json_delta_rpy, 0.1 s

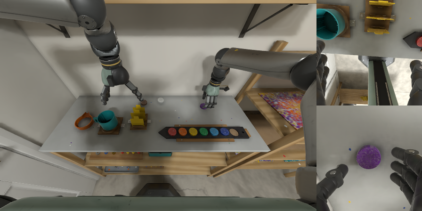R 639 -322 55, -1 1 -100, -100 0 1, 67, tips 0 -43 145, 23 42 147, 0 42 147, -23 42 147. L 461 150 256, 0 0 -100, 0 -100 0, 126, tips 0 76 145, 23 -74 147, 0 -74 147, -23 -74 147. Base. Camera 134 -1 567, 68 0 -74, 0 -100 0

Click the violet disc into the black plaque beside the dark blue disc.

{"right": {"position": {"x": 0.2, "y": 0.5, "z": -2.5}, "grip": 0.52, "thumb": {"thumb_x": 0.0, "thumb_y": 1.7, "thumb_z": 0.0}, "index": {"index_x": 0.0, "index_y": -1.7, "index_z": 0.2}, "middle": {"middle_x": 0.0, "middle_y": -1.6, "middle_z": -0.1}, "ring": {"ring_x": 0.0, "ring_y": -1.9, "ring_z": -0.7}}}
